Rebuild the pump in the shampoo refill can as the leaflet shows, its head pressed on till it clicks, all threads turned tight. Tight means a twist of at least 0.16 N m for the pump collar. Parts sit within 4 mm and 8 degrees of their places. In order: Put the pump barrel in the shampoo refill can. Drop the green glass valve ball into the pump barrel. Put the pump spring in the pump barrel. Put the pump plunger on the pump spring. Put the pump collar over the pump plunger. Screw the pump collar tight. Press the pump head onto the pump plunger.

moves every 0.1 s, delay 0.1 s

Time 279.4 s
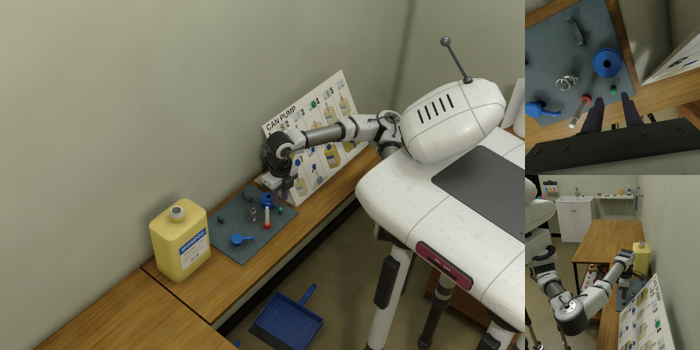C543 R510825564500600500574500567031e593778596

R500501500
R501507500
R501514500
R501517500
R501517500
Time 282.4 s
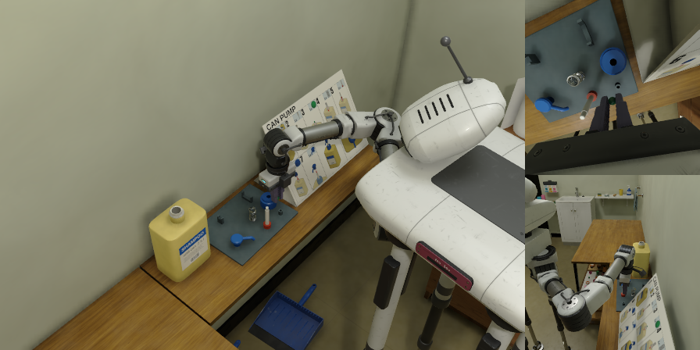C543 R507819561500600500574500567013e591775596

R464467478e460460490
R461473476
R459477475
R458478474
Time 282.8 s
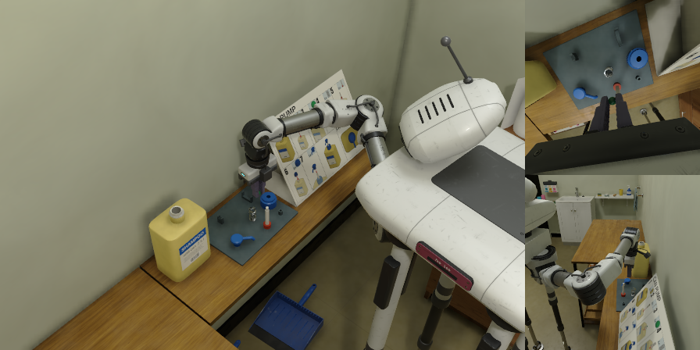C543 R491805552500600500574500567013e574761592

R457478474
R457479474
R458479474
R458478474e455494475
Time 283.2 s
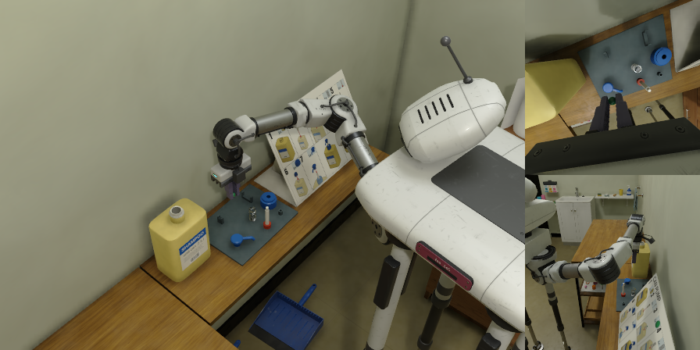C543 R475797542500600500574500567013e553755584

R458478474
R458479474
R458479474
R458479474
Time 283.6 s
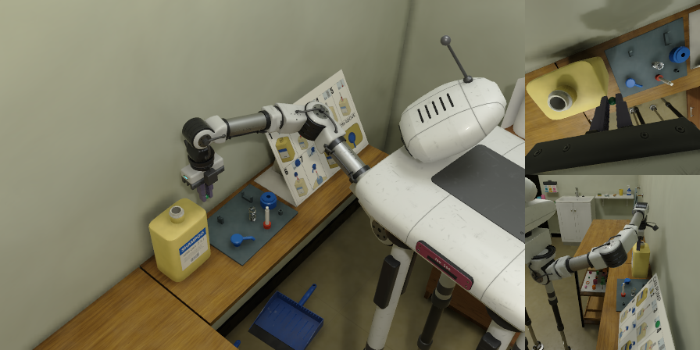C543 R455786529501600500574500567013e534751572

R460480476
R463483478
R476496486
R489510494
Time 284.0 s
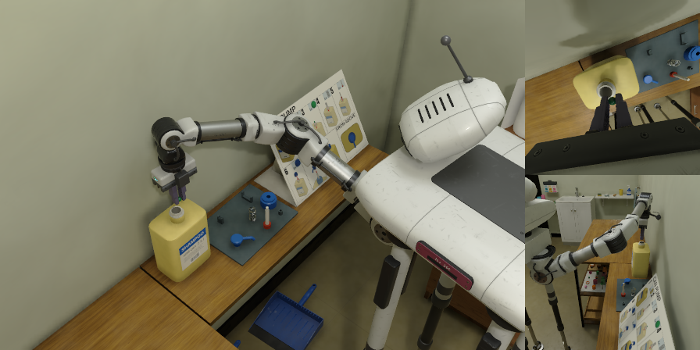C543 R438778519500600499574500567013e518748554

R497511500
hold
R500500500
hold
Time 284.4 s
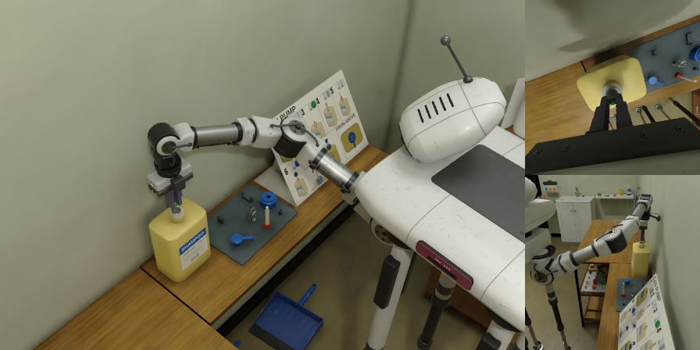C543 R437781518500600500574500567013e516750552

R500501500
R500504499
R500508498
R501510499
R501509500500500500510
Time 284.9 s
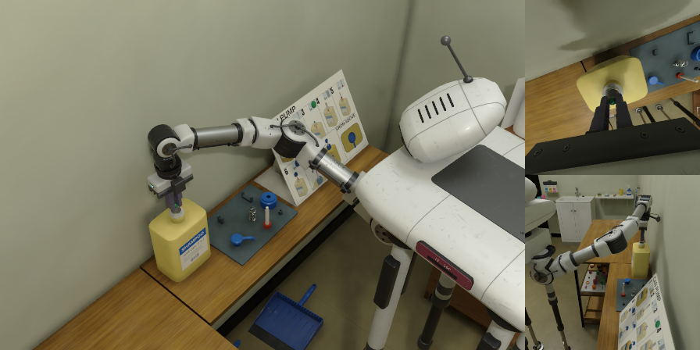C543 R437782518500600500574500567013e516751552

R500505500
hold
hold
hold
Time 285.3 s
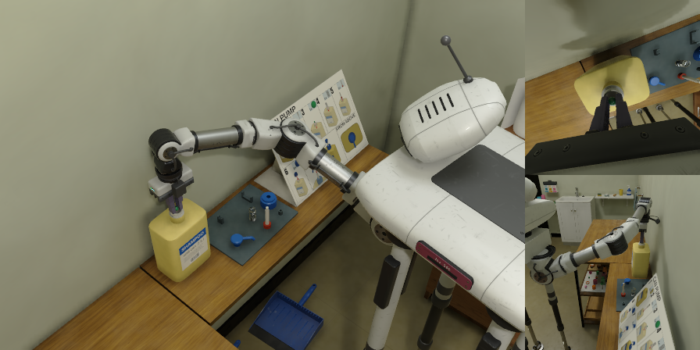C543 R437785518500600500574500567013e516752553

hold
hold
hold
R503492503
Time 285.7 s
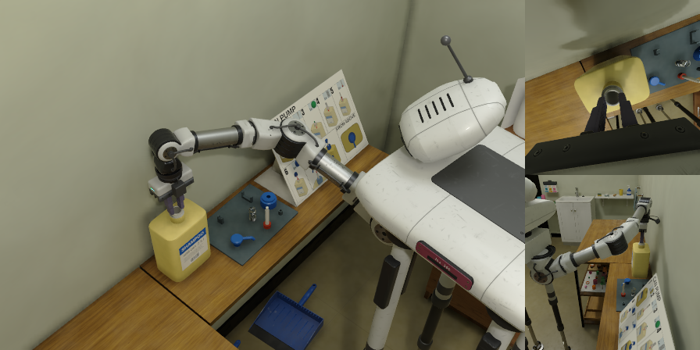C543 R437785518500600500574500567023e516752553

R509487507500500500503
R521495516
R532508525500500500505
R538515531
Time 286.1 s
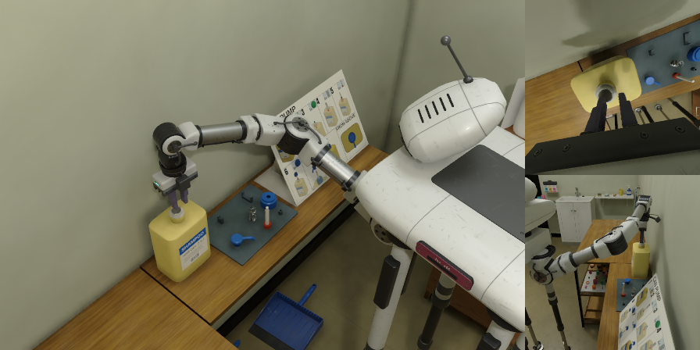C543 R441783521500600500574500567023e520750557

R540517532500500499503
R540517532
R539517532500500500503
R540516532
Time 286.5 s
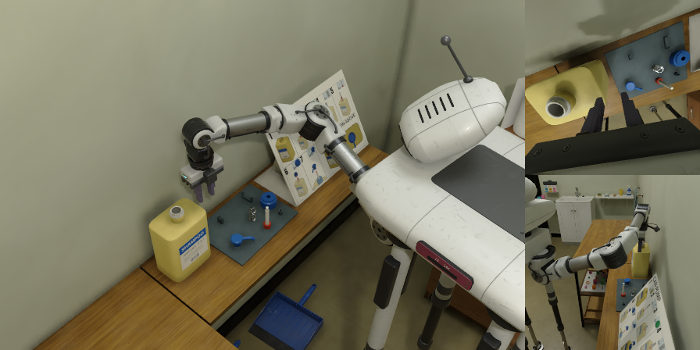C543 R458789534500600500574500567031e536753574

R540517531500500499503
R539518531
R538521530
R535527528
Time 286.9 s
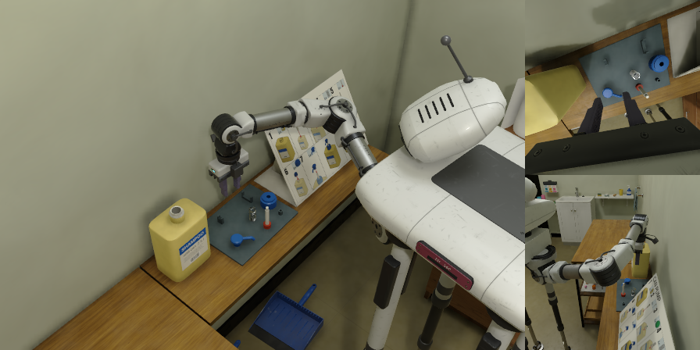C543 R475797548500600500574500567037e555757586

R529534523
R518541514
R508543506
R502536501
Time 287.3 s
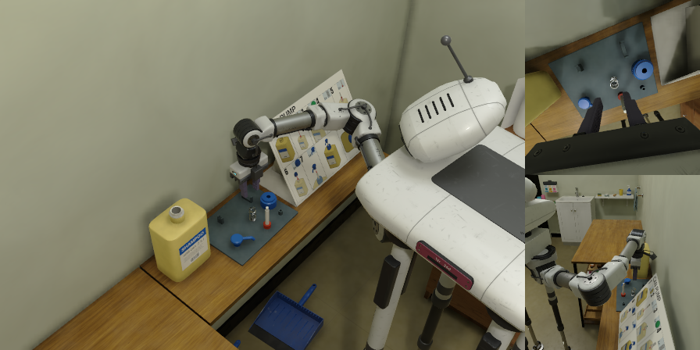C543 R487811558500600500574500567037e569766593

R500526500
R500513500
R500504500
hold
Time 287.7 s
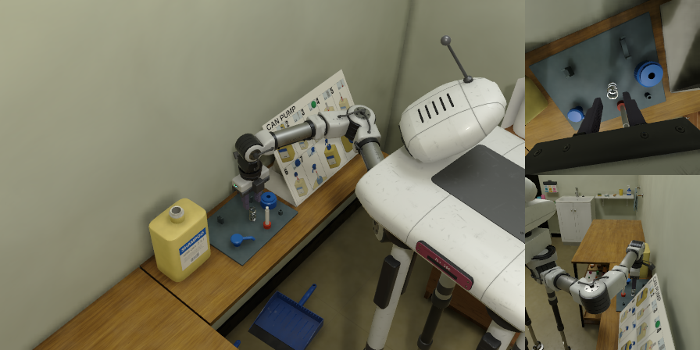C543 R488823558500600500574499567037e570772594

hold
R500508500
R501516499
R501519499
R500517500
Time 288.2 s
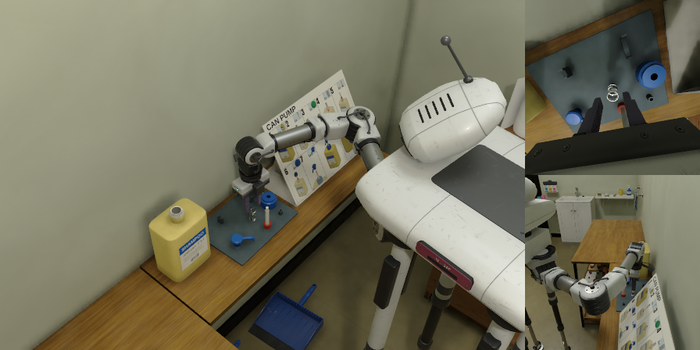C543 R488826558500600500574500567037e570773594

R500510500
hold
hold
R500500500500500500483
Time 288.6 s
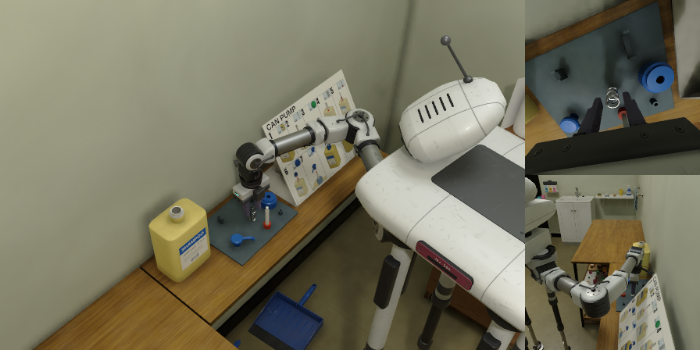C543 R488831558500600500574500567037e570775595

hold
hold
hold
hold
hold
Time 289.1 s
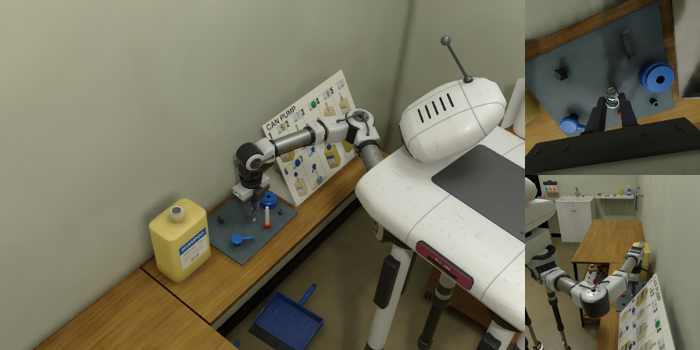C543 R488831558500600500574500567022e570775595

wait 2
R500487500
R499473499
R492461494
R485455489
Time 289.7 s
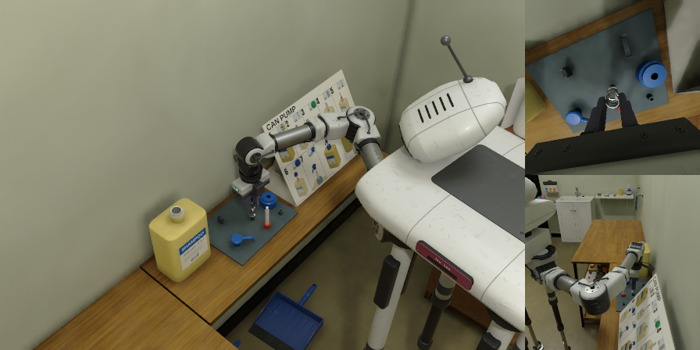C543 R488825558500600500574500567022e570773594

R476455482
R470458477
R467460474
R466461474
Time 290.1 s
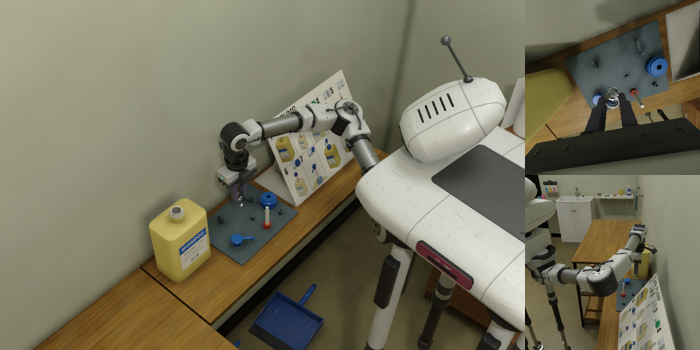C543 R479806551500600500574500567022e559763589

R466462474
R467462474
R467461474
R467461475
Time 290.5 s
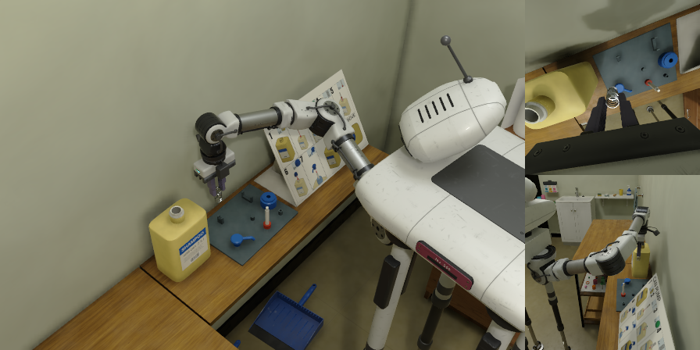C543 R462787538501600500574499567022e542754578

R467461475
R467462475
R466462474
R467466474
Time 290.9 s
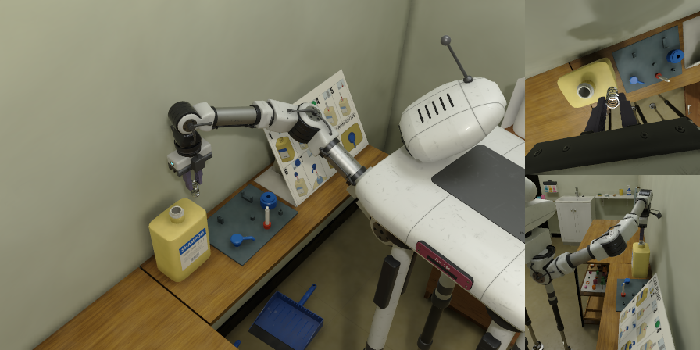C543 R448771527501600500574500567022e527746562

R472487478
R478510484
R487523492
R495524498
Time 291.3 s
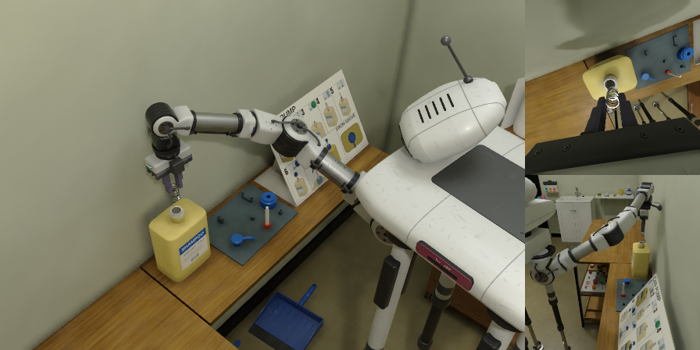C543 R437768518501600500574499567022e516744546

R500515501
hold
hold
hold
R500507499
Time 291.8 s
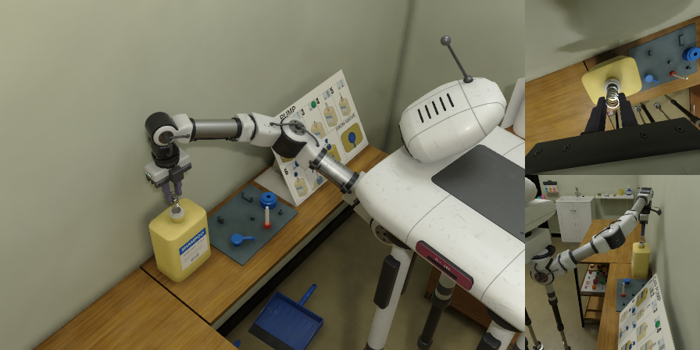C543 R437773518500600500574500567022e515747548

R500515499
R500520500
R500521500
R500521500
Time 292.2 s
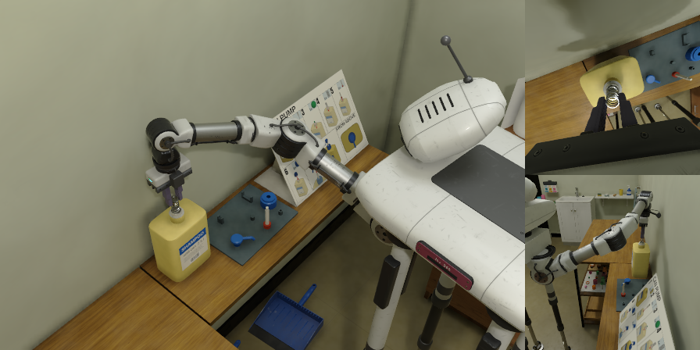C543 R437778518500600500574500567022e516749550

R500519500499500500509
R500511500
hold
hold
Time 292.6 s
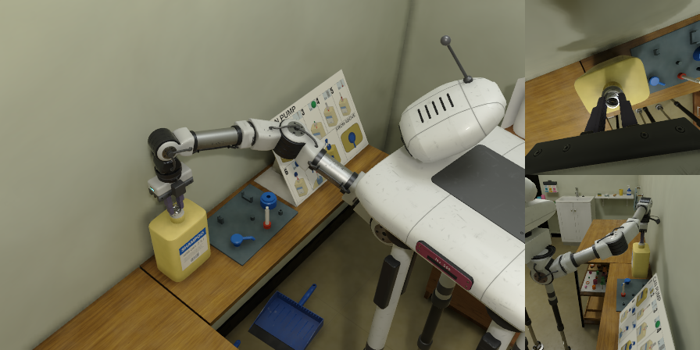C543 R437785518500600499574500567022e516752553

hold
hold
hold
hold
R503492502
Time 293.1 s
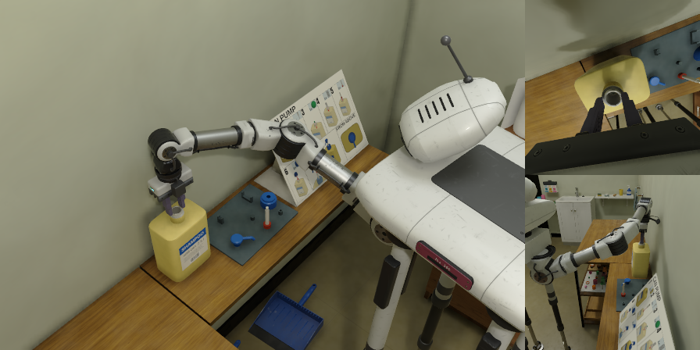C543 R437785518500600499574500567031e516752553

R509486505
R522494511
R535508518
R542516522
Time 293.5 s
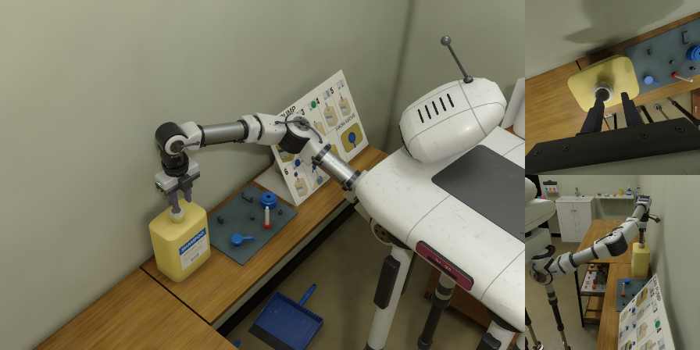C543 R443783521500600499574500567031e519751557

R544516522500500500500
R544516522
R544517522500500500497
R545517523e543506529
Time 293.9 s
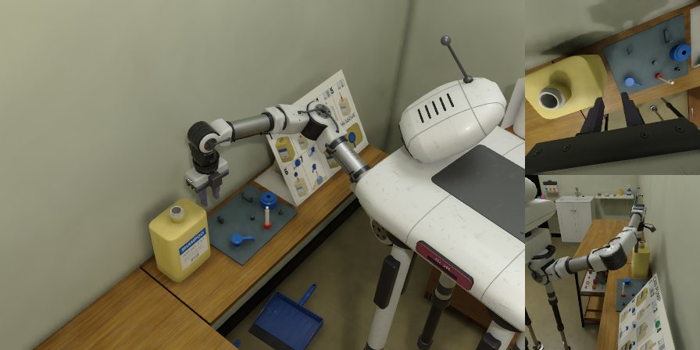C543 R462790531499600500574500567031e535753574

R545517523
R544516522
R544516522
R544517522
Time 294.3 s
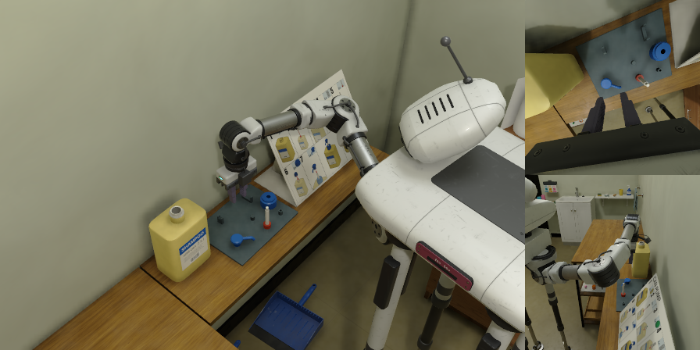C543 R479796539499600500574501567028e554756586

R543518522
R535523518
R525529513
R513528507
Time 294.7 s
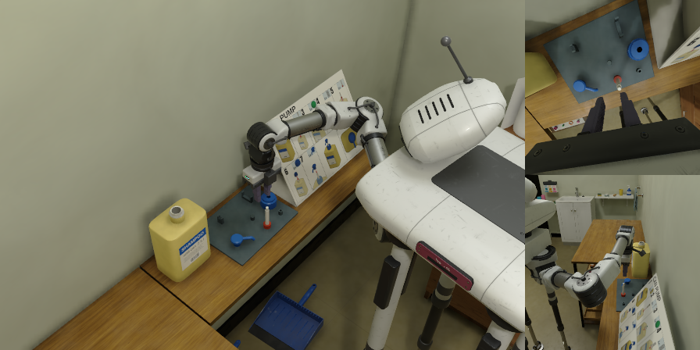C543 R497806549499600500574501567028e573763593

R505522502
R501512500
hold
hold
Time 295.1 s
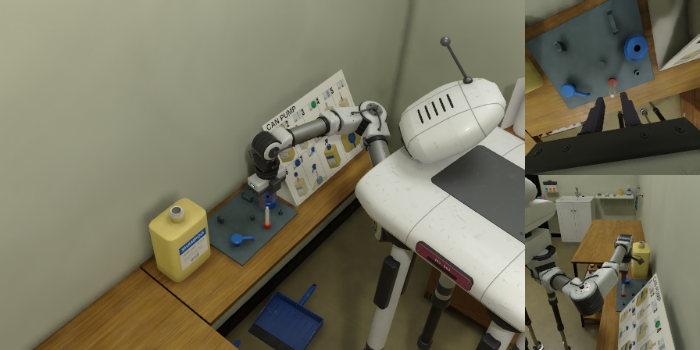C543 R500814550500600500574500567028e578768594

R499500499
R499502499
R500508500
R500515500
R500519500
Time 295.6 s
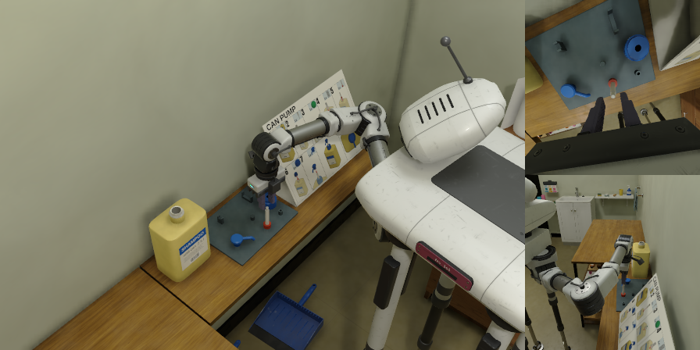C543 R500816550500600500574500567028e577769594

R500519500
R500519500
R500517500
R500510500
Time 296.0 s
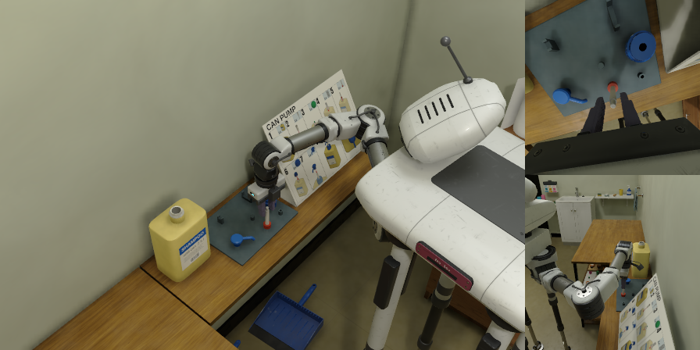C543 R500824550500600500574500567028e577773595

hold
hold
R500500500500500500472
hold
hold
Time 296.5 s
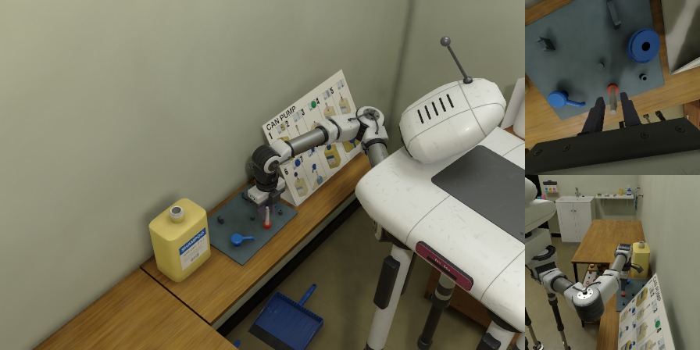C543 R500826550500600500574500567028e577774595

hold
hold
hold
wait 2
R500488500
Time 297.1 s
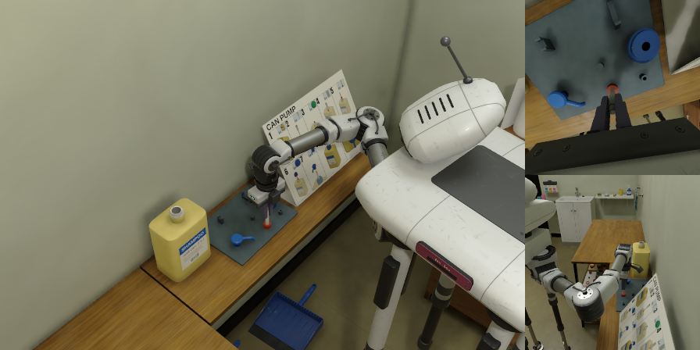C543 R500826550500600500574500567010e577774595

R499474499
R495461497
R490454495
R483452492
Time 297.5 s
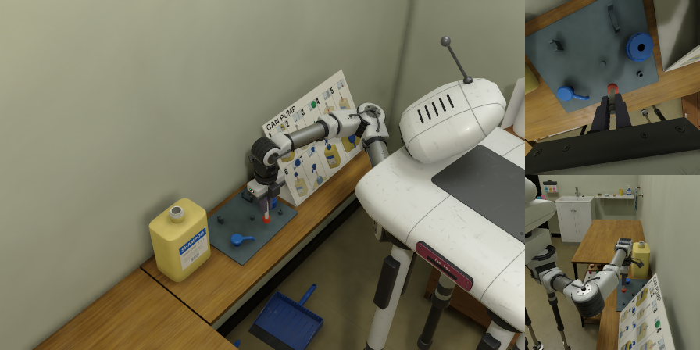C543 R499817549500600500574500567010e576769594

R476453489
R469458485
R465463482
R461469480
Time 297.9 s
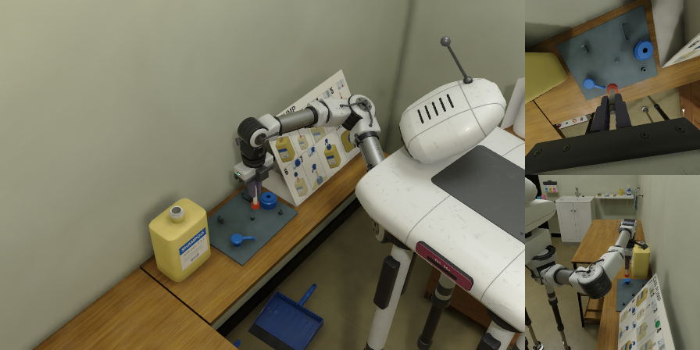C543 R489797544500600500574500567010e565758589

R458473479
R456475479
R456475478
R456476478
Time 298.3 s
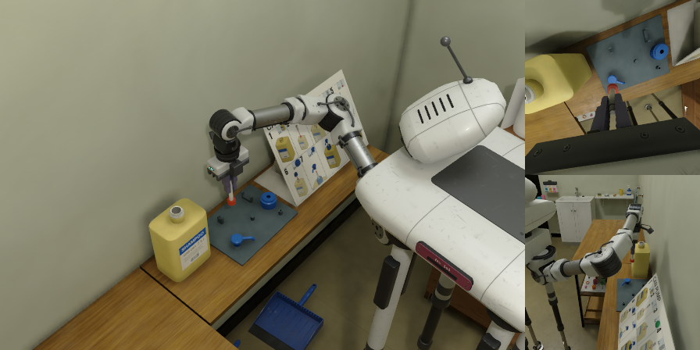C543 R471784535500600500574500567010e546750579

R456476479
R456476479
R456475478
R458477479
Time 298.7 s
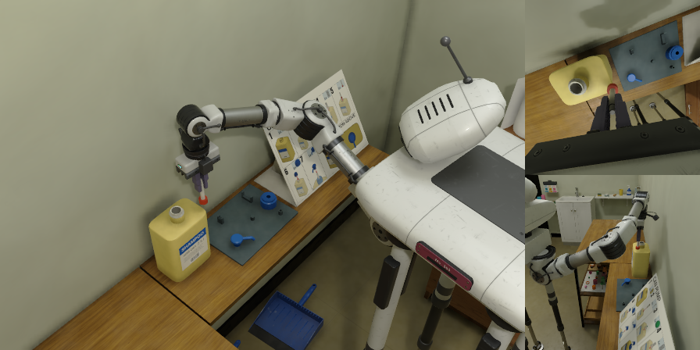C543 R452773526500600500574500567010e529745563

R462481482
R474495488
R488509495
R496510500
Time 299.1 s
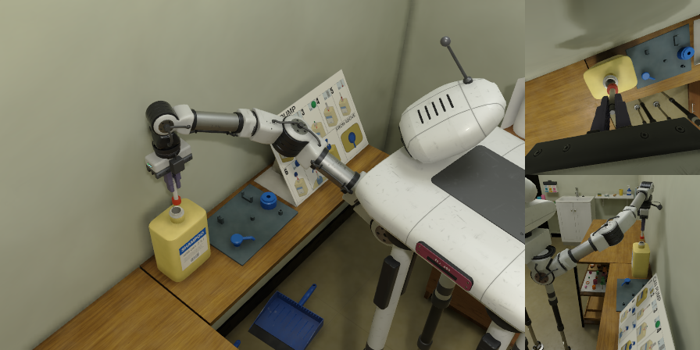C543 R437766518500600500574500567010e516744544

hold
R500501500
hold
hold
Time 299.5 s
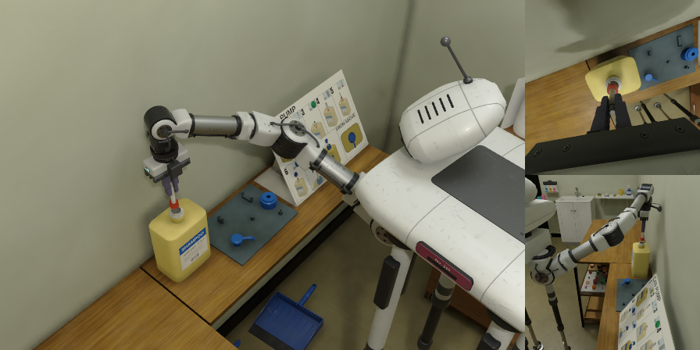C543 R436768518500600500574500567010e515745545

hold
R501506500500500499500
R502513500
R501517500501500499500
R500516500
